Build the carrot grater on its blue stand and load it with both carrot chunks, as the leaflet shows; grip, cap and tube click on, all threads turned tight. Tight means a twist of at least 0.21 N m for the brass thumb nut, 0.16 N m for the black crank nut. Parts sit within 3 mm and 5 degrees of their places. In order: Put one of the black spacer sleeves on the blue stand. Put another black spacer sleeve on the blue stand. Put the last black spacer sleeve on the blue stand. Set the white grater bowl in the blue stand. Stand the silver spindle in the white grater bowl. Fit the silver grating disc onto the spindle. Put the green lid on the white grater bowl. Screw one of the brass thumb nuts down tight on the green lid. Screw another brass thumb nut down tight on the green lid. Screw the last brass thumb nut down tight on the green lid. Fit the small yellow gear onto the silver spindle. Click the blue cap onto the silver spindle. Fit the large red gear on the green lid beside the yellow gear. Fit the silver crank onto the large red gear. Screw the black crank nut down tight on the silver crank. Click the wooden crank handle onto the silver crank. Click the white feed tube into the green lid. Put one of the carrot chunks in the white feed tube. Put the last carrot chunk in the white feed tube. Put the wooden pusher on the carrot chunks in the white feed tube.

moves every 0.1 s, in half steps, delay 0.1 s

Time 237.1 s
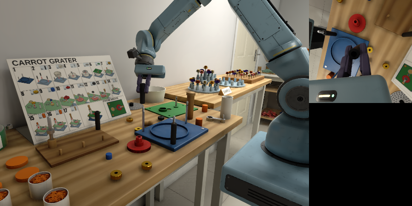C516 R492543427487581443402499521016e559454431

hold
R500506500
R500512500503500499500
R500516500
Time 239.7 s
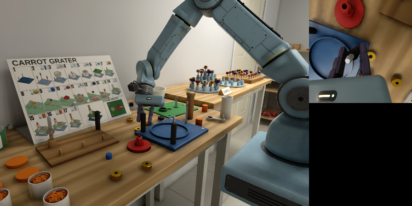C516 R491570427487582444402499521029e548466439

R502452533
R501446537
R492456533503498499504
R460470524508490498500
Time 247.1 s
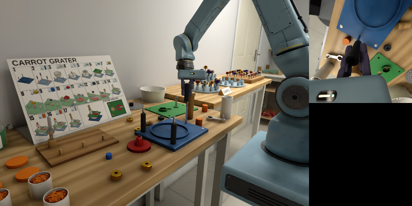C516 R533551449498594465400500504018e577444429

R507480500
R504484501503500499500
R502494501
hold
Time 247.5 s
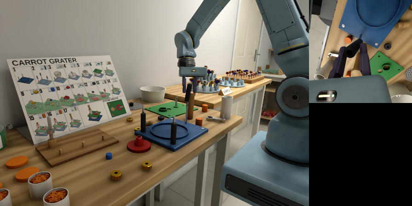C516 R534548449498594466400500504029e578443427

hold
hold
hold
hold
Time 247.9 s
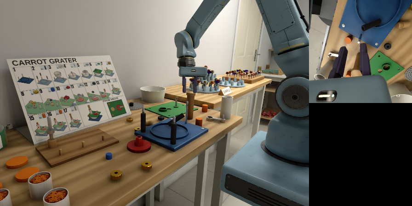C516 R534548449498594466400500504029e578443426

hold
hold
hold
hold
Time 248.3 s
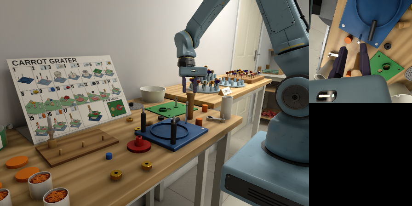C516 R534548449498594466400500504029e578443427

hold
hold
R486494493514508500500
R473492487530516498504
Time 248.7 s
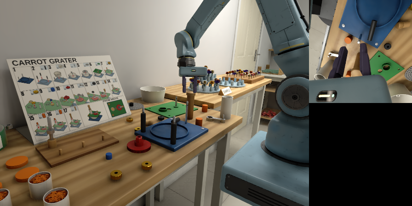C516 R533547449498595470400500507029e578442424

R469506482538520494500
R468524483539522492500
R466532482541520494500
R469538482539520492500
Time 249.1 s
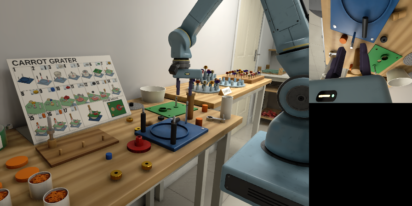C516 R526551445500600499402501522033e573441414

R472546484536520490500
R473548487533518491500
R474546485530518491500
R478542485527516492500e426532455
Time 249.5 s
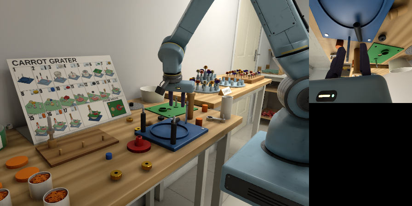C516 R520561442509597522406501535033e557446405

R482532490522512493500
R492516494512506496500
hold
hold
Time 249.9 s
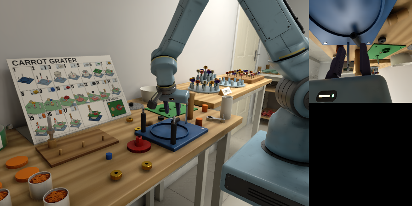C516 R518566440514594532408500540033e549450399

hold
R496488502494500491500
R495482504490498483500
R497506508488498482500
